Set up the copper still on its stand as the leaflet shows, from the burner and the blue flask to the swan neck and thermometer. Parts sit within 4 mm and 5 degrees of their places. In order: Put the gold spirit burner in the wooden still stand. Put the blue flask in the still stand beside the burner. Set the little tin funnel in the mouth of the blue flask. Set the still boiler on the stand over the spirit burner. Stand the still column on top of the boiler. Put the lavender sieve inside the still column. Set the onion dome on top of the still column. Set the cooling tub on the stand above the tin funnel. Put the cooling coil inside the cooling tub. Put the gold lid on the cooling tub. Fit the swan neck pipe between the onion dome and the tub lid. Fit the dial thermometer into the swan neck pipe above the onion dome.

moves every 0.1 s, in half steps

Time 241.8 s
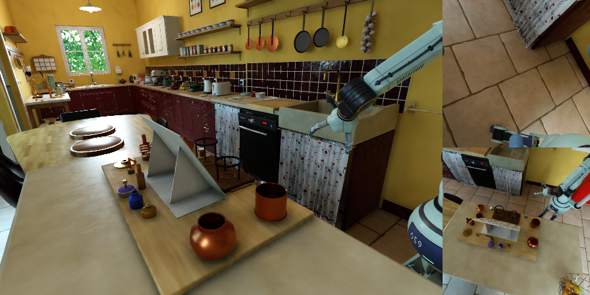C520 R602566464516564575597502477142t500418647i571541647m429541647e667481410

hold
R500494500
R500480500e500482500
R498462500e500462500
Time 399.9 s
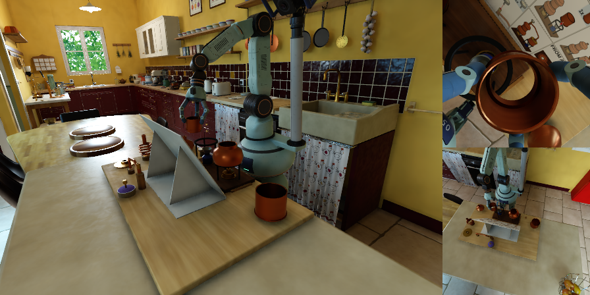C520 R467558502487595470415505553069t500459646i537522646m462522647e543461559

R550472416
R560480416500502500500
R569490423
R574498428
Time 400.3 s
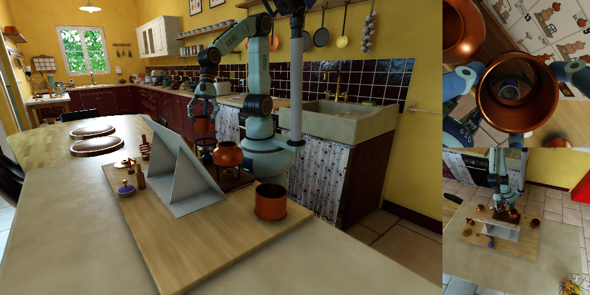C520 R480554484487595472416504554069t500459646i537522646m462522647e542461562

R574506434499500498500
R575510439
R567512449
R556512458
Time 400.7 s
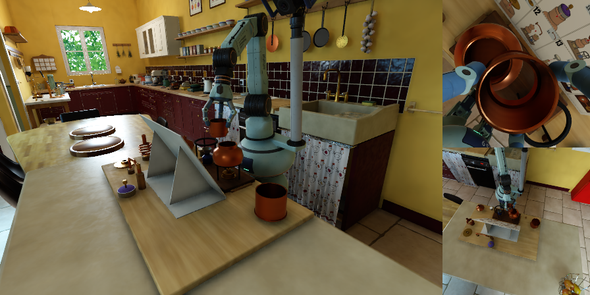C520 R495556471487595471416505554069t500459646i537522646m462522647e539461561

R543514470500502498500
R528514480
R513510489
hold
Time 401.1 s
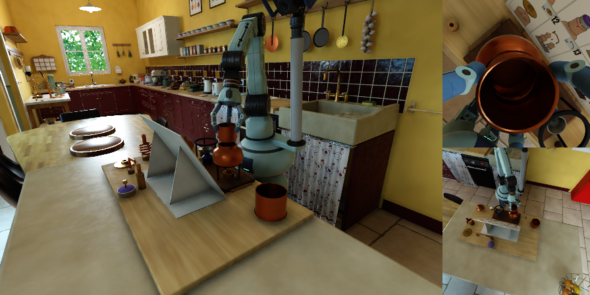C520 R502559466487595472417505555069t500459646i537522646m462522647e537461558

hold
hold
hold
R500508500
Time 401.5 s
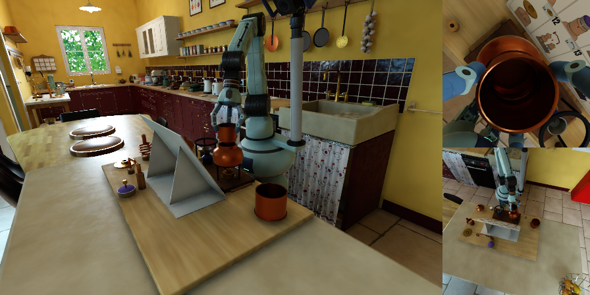C520 R502559466487595472417505555069t500459646i537522646m462522647e537461558

R500518500
R500520500
R500516500
R501514502
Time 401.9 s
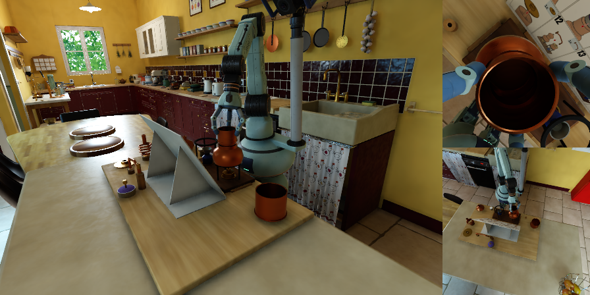C520 R502562466487595472417505555069t500459646i537522646m462522647e537461556

R502512500
R500512500
R500512500
R500508500
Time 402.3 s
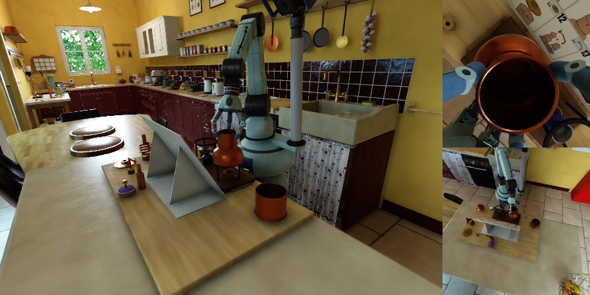C520 R502565466487595472417505555069t500459646i537522646m462522647e536461555

R500502500t500516496i480487494m522486493
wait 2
Rt500508499i490493498m511493498
Rt500501500i499500500m500501500
Rt500498500i502501500m498501500
Rt500496500i503502500m497502500
Rt500491500i507504500m493504500
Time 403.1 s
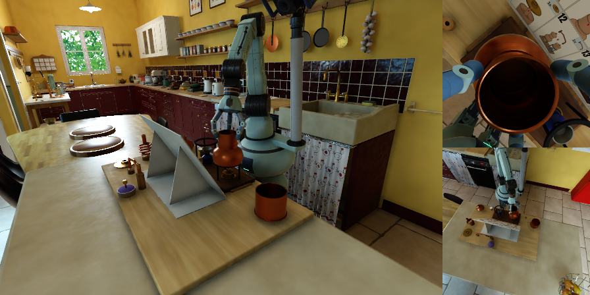C520 R502566466487595472417505555075t500455646i539523646m459523647e536461554

Rt500491500i507504500m493504500
Rt500494500i505503500m496502500
Rt500498500i502501500
hold
Rm501500500
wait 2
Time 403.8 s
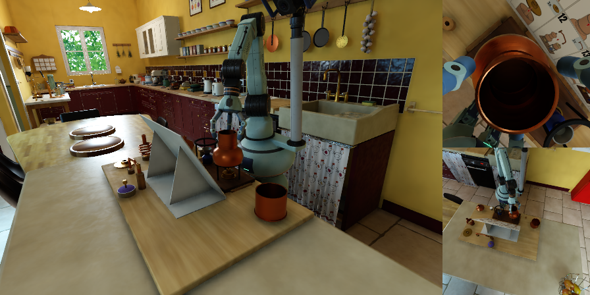C520 R502566466487595472417505555088t500448646i545526646m455526647e536461554

R500482500
R500460500
R500442502
R498434500t500506500i495497500m505497500
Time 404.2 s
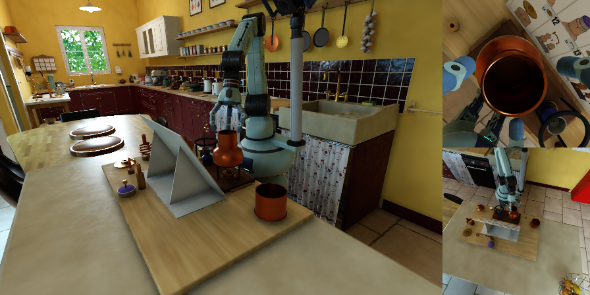C520 R502556466487595472417505555088t500448646i545526646m455526647e537461558

R487434495t500512500i490494500m510494500
R469440490t500512500i490494500m510494500
R441452481502498500500t500512500i490494500m510494500
R416464475503498503500t500512500i490494500m511494500
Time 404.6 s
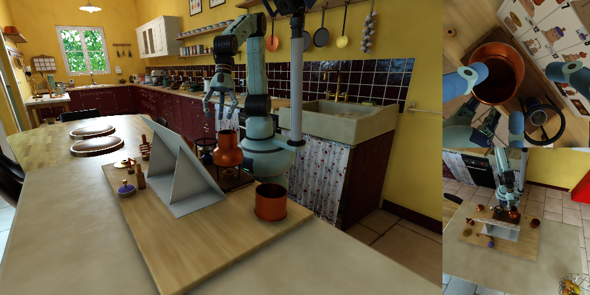C520 R493544464487595472416505554061t500462647i534520647m466520647e538461558

R405468470505498503500t500512500i490494500m511494500
R402468471505496503500t500504500m507496500
R401470475505494503500t500505499i494496498m506496498
R399476476505496503500t500504500i496498500m504498500
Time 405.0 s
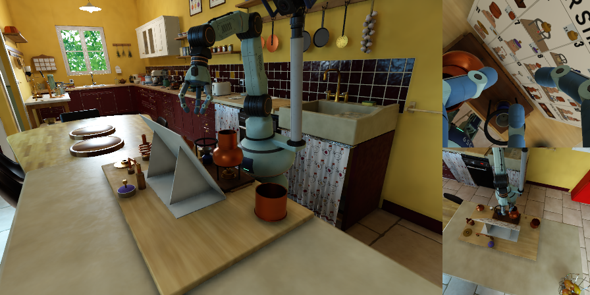C520 R471538458487596476414501552041t500471646i525514646m476514646e530463546

R401484477508496502500t500505499i495497499m506496498
R398492478508496502500t500510497i488493496m513493495
R396496478505496503500t500502499i497498499m503498499
R396496478505496503500t500498501i502501501m497502502
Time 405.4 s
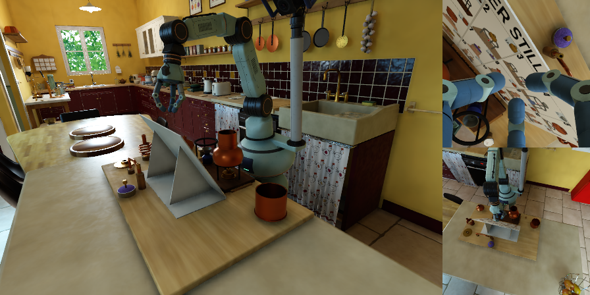C520 R449536453487597481413498549024t500478645i517510644m484510644e517469533

R396498478506494501500
R396504478506494501500
R396518478504496501500i502501501
R402532479504496501500
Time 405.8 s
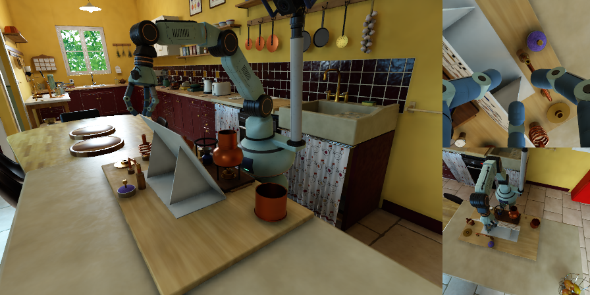C520 R427538449488598484411496545035t500474646i522513646m478513647e500481520

R412550480506494501500m499500500
R424566483505494503500
R437580486504496501500
R451588490504496501500
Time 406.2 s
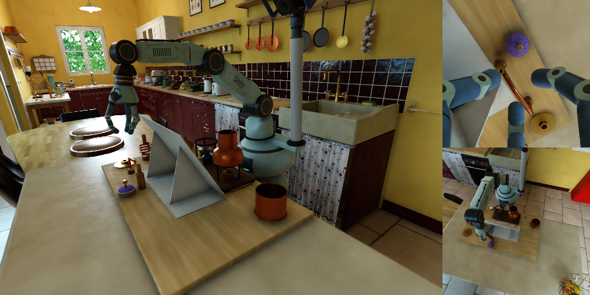C520 R412554446489599488409495542035t500474646i522513646m478513647e486499511

R463596491504494501500
R473600493504494499500
R481600495504494499500
R484596496502494499500
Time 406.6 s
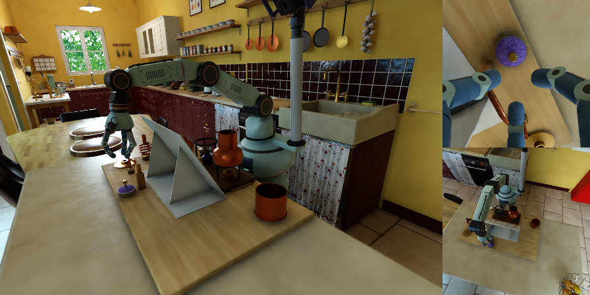C520 R406575445490599491407494537035t500474646i522513646m478513647e480511507

R490582498502496499500
R496570499502496500500
R498554500502498500500
R500538500
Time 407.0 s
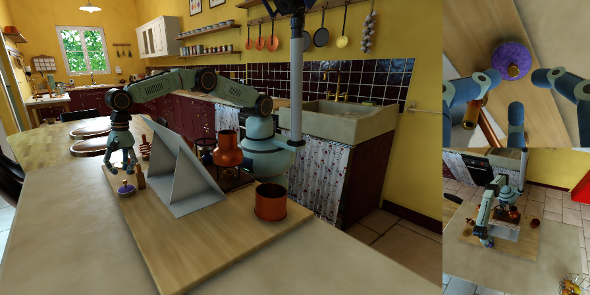C520 R405590445491599492407494535035t500474646i522513646m477513647e477516505

R500520500
R500506500
hold
hold
R500518500
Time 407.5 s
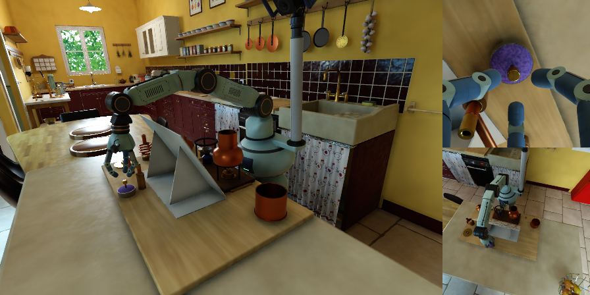C520 R405591445491599492407494535035t500474646i522513646m477513647e477517505

R500536498
R500540498
R500530498
R500518500
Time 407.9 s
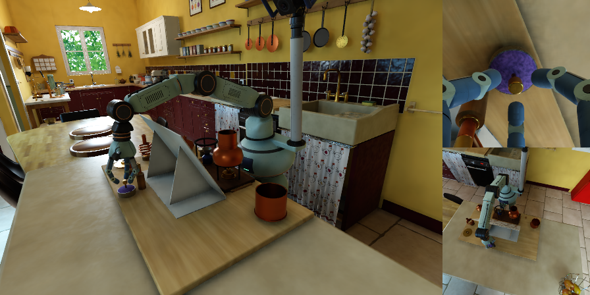C520 R405599444491599492407494535035t500474646i522513646m477513647e476520504

hold
hold
R500500500t500504500i496498500m504498500
hold
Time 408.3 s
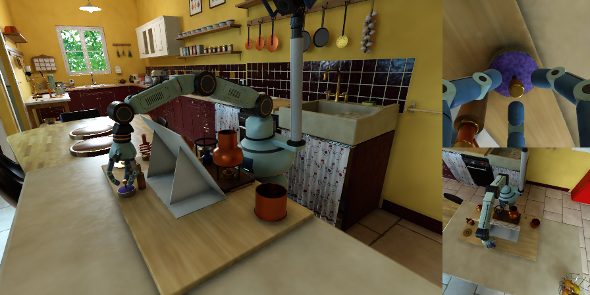C520 R405599444491599492407494535032t500476646i521512647m479512647e476520504

Rt500504500i496498500m504498500
Rt500504500i496498500m504497500
Rt500504500i496498500m504497500
Rt500504500i496497500m504497500
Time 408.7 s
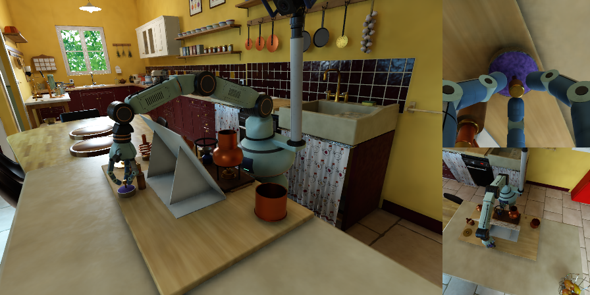C520 R405599444491599492407494535021t500481646i516510647m484509647e476520504

Rt500504500i496497500m505498500
Rt500504500i496497500m505498500
Rt500504500i496498500m505498500
Rt500504500i495498500m505497500
Rt500501499i497499498m503498498
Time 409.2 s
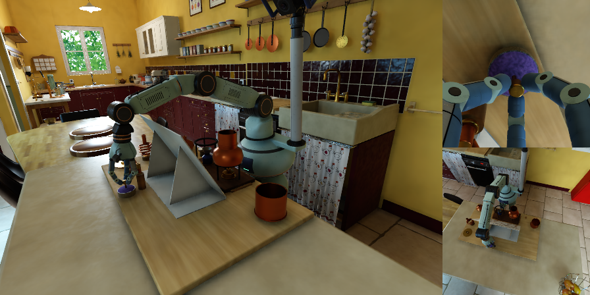C520 R405599444491599492407494535013t500486647i513507647m488507648e476520504

Rt500506496i491495494m509495494
Rt500511494i485491490m515491490
Rt500512494i484491490m517491490
R500498500m516491490
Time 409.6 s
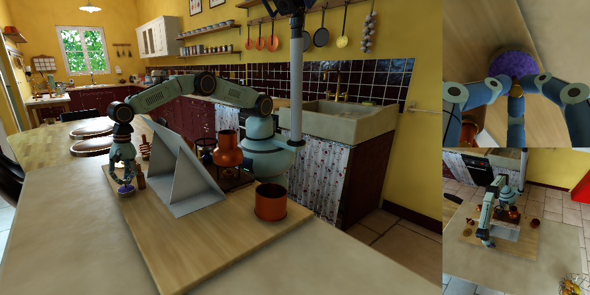C520 R405599444491599492407494535010t500486646i512506646m489506646e476520504

R500490500
R500478500
R500472500
R500470500
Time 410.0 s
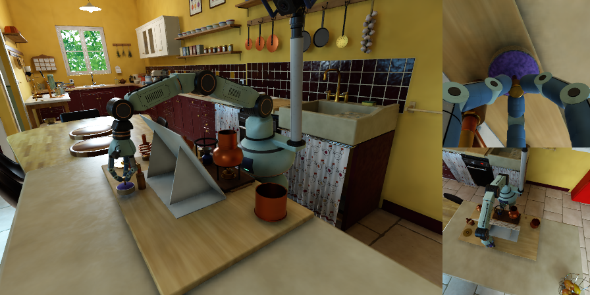C520 R405596444491599492407494535010t500486646i512506646m489506646e477519505

R500472500
R500474500
R500484500
hold
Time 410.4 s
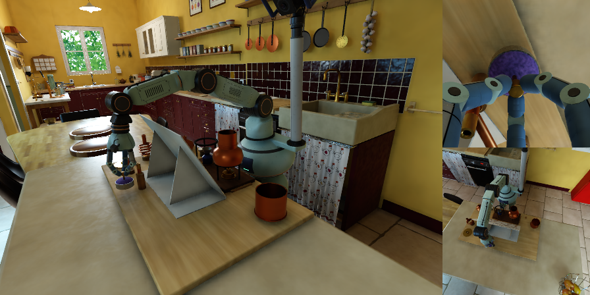C520 R405591444491599492407494535010t500486646i512506646m489506646e477517505

hold
R500480500
R501460502
R503438503
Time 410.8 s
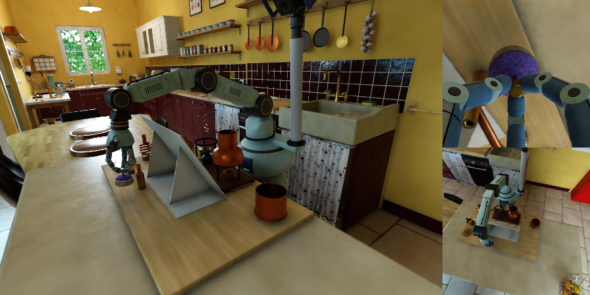C520 R405586444490599492407494535010t500486646i512506646m489506646e478516505

R505428503
R509412504
R515404508
R522400512
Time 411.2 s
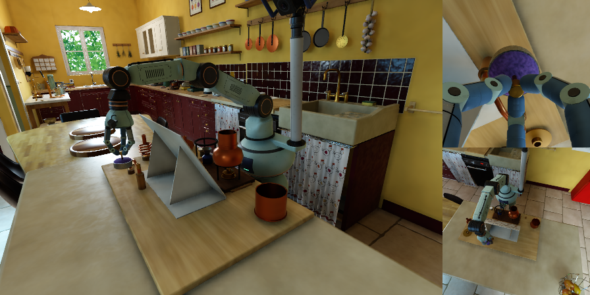C520 R407568446490599492407494535010t500486646i512506646m489506646e480511507

R527406515500498500500
R532408519500494498500
R538410522500490498500
R545412526502488499500
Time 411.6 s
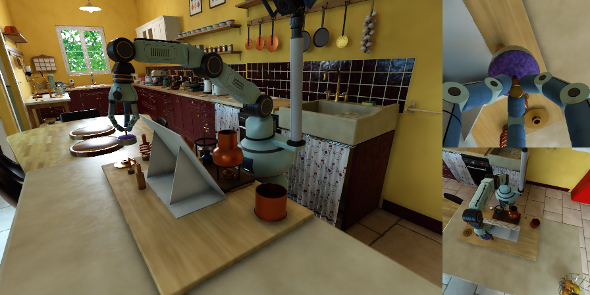C520 R414548449491599492405494531010t500486646i512506646m489506646e485501511

R550416529502486499500
R556422531502484499500
R562426534502482499500
R565432537502484499500
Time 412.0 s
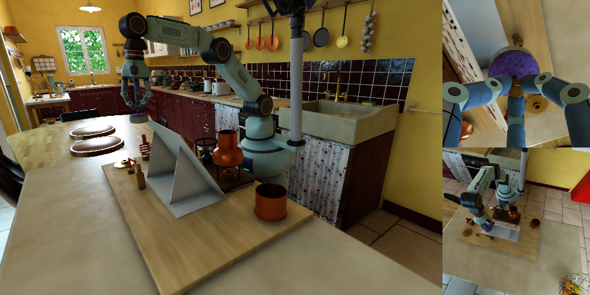C520 R426530456492599492402494520010t500486646i512506646m489506646e494487518

R568436540500484498500
R570442540500484498500
R575444539502484499500
R579448537502484499500
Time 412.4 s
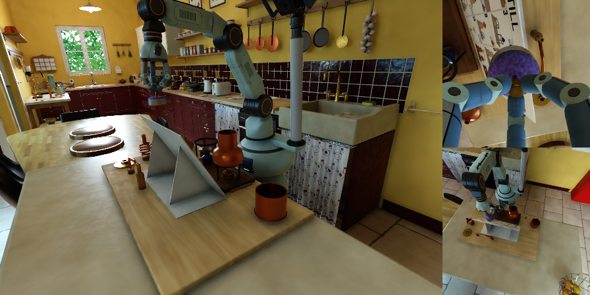C520 R441517465494599492400494508010t500486646i512506646m489506646e508474528

R580452535502484499500
R586456534502484499500
R590468529502484499500
R594482522502486499500i486491491
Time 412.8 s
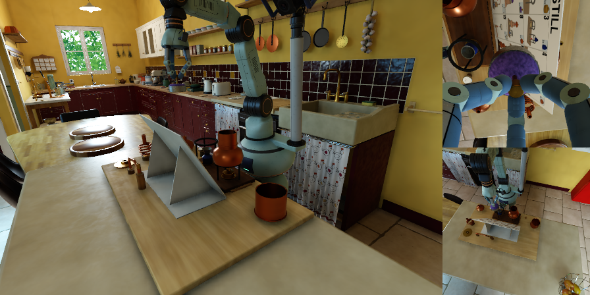C520 R460508472494600493400494496010t500486646i512506646m489506646e521466539

R597498514502488499500
R596518504500492498500
R594532495
R592540488
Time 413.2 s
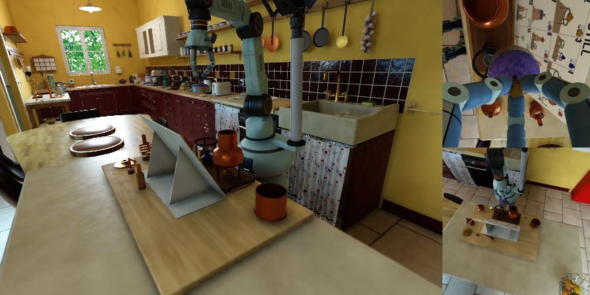C520 R481511473495600493401494489010t500486646i512506646m489506646e532462549

R587544481
R579552474
R567562473
R544574480
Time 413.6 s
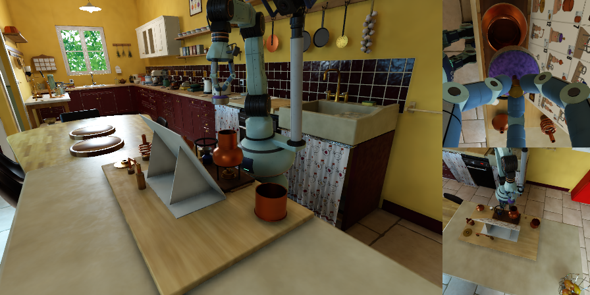C520 R498523468495600493401494489010t500486646i512506646m489506646e535461553

R526584488
R512578493
R505566497
R502550500
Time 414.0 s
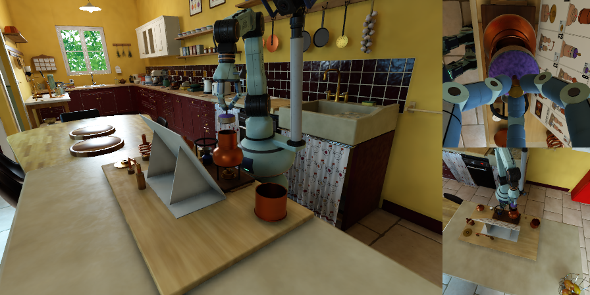C520 R502539466496600493401495489010t500486646i512506646m489506646e535462551

R500536500
R500520500
hold
hold
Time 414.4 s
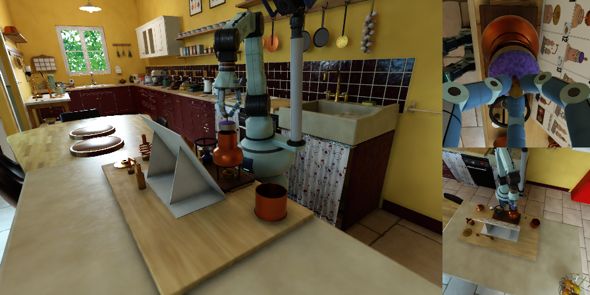C520 R502544466496600493401495489010t500486646i512506646m489506646e534462550

hold
R498508500502500500500
R498518500
R500522500
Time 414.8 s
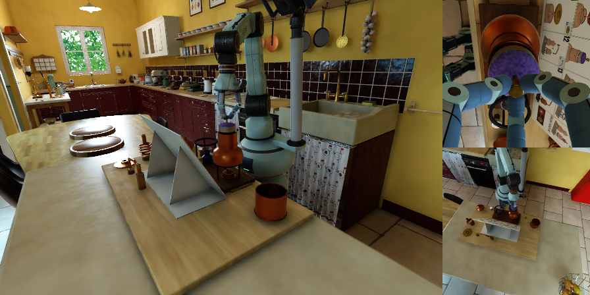C520 R502547466496600494401495489010t500486646i512506646m489506646e534462549

R500518502
R500518502
R500522500
R500528500
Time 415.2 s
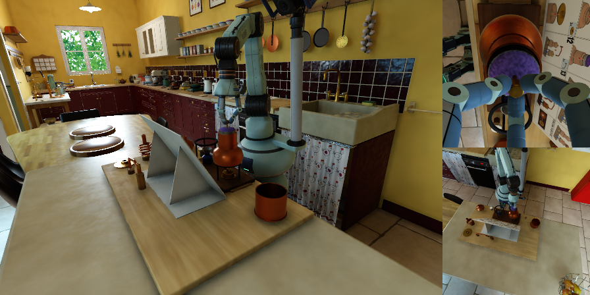C520 R502552466496600494401495489010t500486646i512506646m489506646e534462548

R500528500
R500528500
R500526500
R500520500
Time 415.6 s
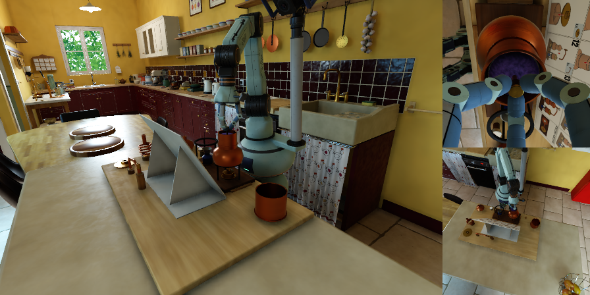C520 R502557466496600494401495489010t500486646i512506646m489506646e533462546

R500514500
R500508500
hold
R500502500
hold
Rt500509495i489494494m511493493
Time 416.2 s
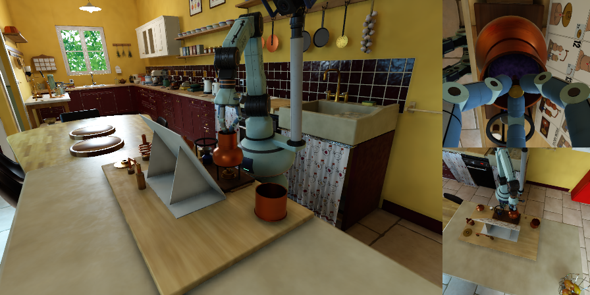C520 R502559466496600494401495489010t500486645i512506646m489506646e533462546

Rt500503498i496498498m504498498
Rt500499500i501500500m499501500
Rt500497500i503501500m497501500
Rt500495500i504502500m496502500
Rt500492501i506504500m492504500
Rt500494501
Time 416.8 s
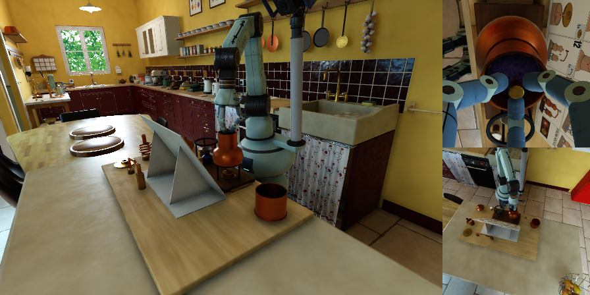C520 R502559466496600494401495489020t500481646i516508646m485508646e532463546

Rt500497501m496503501
Rm499501500
hold
hold
R500482500
